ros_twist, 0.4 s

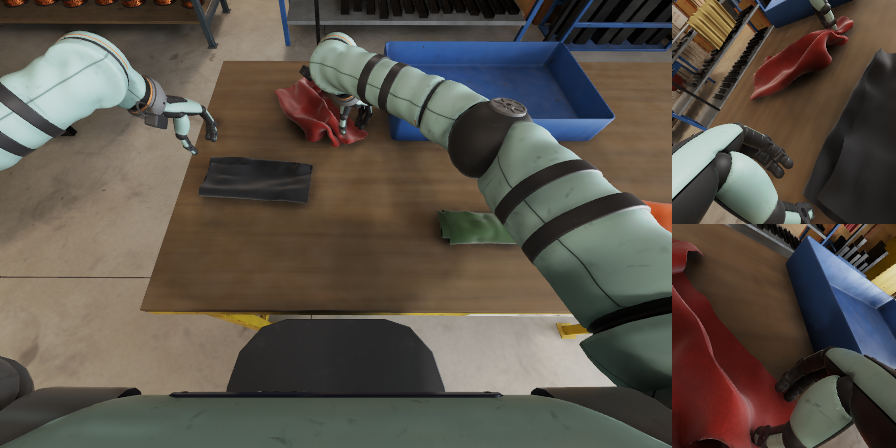R 639 -37 19, -9 13 -99, 65 -75 -16, 37, tips 13 14 105, 18 64 105, 3 64 105. L 529 279 77, -15 2 -99, -90 42 14, 36, tips 12 -14 104, 18 -63 105, 3 -63 105. Base. Head 0 55. Camera 135 2 478, 45 0 -89, 0 -100 0

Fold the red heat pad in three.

right_twist: {linear: {x: 0.000, y: 0.001, z: -0.008}, angular: {x: 0.00, y: 0.00, z: 0.00}}
right_gripper: {position: 0.038}
right_thumb: {thumb_x: 0.000, thumb_y: 0.000, thumb_z: 0.000}
right_index: {index_x: 0.000, index_y: 0.000, index_z: 0.000}
right_middle: {middle_x: 0.000, middle_y: 0.000, middle_z: 0.000}
left_twist: {linear: {x: 0.000, y: 0.000, z: 0.000}, angular: {x: 0.00, y: 0.00, z: 0.00}}
left_gripper: {position: 0.036}
left_thumb: {thumb_x: 0.000, thumb_y: 0.000, thumb_z: 0.000}
left_index: {index_x: 0.000, index_y: 0.000, index_z: 0.000}
left_middle: {middle_x: 0.000, middle_y: 0.000, middle_z: 0.000}
cmd_vel: {linear: {x: 0.000, y: 0.000}, angular: {z: 0.000}}
head: {pan: 0.00, tilt: 0.00}
